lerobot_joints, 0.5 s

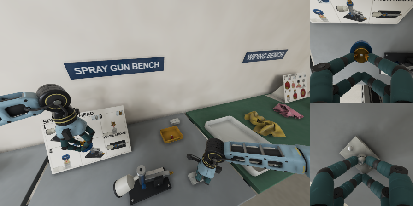R joints 92 65 -120 121 -105 65 -91, 374 -254 38, 0 0 -100, 87 -50 0, 10, tips 19 -12 129, 19 15 130, -19 6 130, -19 -3 131. L joints 132 61 -124 113 -71 86 -30, 428 266 261, 0 0 -100, 25 -97 0, 18, tips 19 17 130, 19 -18 130, -19 -4 125, -19 5 125. Torso joints 764. Base. Camera 142 -6 635, 84 -6 -54, -7 -100 0
{"right_j1.pos": 91.8, "right_j2.pos": 65.4, "right_j3.pos": -120.3, "right_j4.pos": 121.3, "right_j5.pos": -105.4, "right_j6.pos": 65.2, "right_j7.pos": -91.1, "right_grip.pos": 9, "right_thumb_x.pos": 19.1, "right_thumb_y.pos": -12.0, "right_thumb_z.pos": 129.4, "right_index_x.pos": 18.6, "right_index_y.pos": 14.6, "right_index_z.pos": 130.3, "right_middle_x.pos": -18.6, "right_middle_y.pos": 5.5, "right_middle_z.pos": 130.0, "right_ring_x.pos": -18.6, "right_ring_y.pos": -3.4, "right_ring_z.pos": 130.5, "left_j1.pos": 131.9, "left_j2.pos": 61.3, "left_j3.pos": -124.0, "left_j4.pos": 113.5, "left_j5.pos": -71.1, "left_j6.pos": 86.2, "left_j7.pos": -29.5, "left_grip.pos": 16, "left_thumb_x.pos": 18.6, "left_thumb_y.pos": 16.8, "left_thumb_z.pos": 129.7, "left_index_x.pos": 18.6, "left_index_y.pos": -17.6, "left_index_z.pos": 130.5, "left_middle_x.pos": -18.6, "left_middle_y.pos": -4.5, "left_middle_z.pos": 125.3, "left_ring_x.pos": -18.6, "left_ring_y.pos": 4.9, "left_ring_z.pos": 125.4, "t1.pos": 764.3, "forward.pos": 0.0, "left.pos": 0.0, "turn_left.pos": 0.0}

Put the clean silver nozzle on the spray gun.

{"right_j1.pos": 95.5, "right_j2.pos": 66.5, "right_j3.pos": -117.6, "right_j4.pos": 124.7, "right_j5.pos": -101.6, "right_j6.pos": 70.1, "right_j7.pos": -92.6, "right_grip.pos": 0, "right_thumb_x.pos": 18.0, "right_thumb_y.pos": 17.6, "right_thumb_z.pos": 110.7, "right_index_x.pos": 18.6, "right_index_y.pos": -29.5, "right_index_z.pos": 95.6, "right_middle_x.pos": -18.6, "right_middle_y.pos": -34.9, "right_middle_z.pos": 91.3, "right_ring_x.pos": -18.6, "right_ring_y.pos": 38.4, "right_ring_z.pos": 89.5, "left_j1.pos": 132.0, "left_j2.pos": 61.4, "left_j3.pos": -124.0, "left_j4.pos": 113.6, "left_j5.pos": -71.1, "left_j6.pos": 86.3, "left_j7.pos": -29.5, "left_grip.pos": 3, "left_thumb_x.pos": 18.6, "left_thumb_y.pos": -14.3, "left_thumb_z.pos": 112.6, "left_index_x.pos": 17.6, "left_index_y.pos": 28.4, "left_index_z.pos": 94.5, "left_middle_x.pos": -18.6, "left_middle_y.pos": 25.1, "left_middle_z.pos": 102.1, "left_ring_x.pos": -18.6, "left_ring_y.pos": -25.1, "left_ring_z.pos": 101.2, "t1.pos": 764.4, "forward.pos": -0.1, "left.pos": 0.0, "turn_left.pos": 0.0}
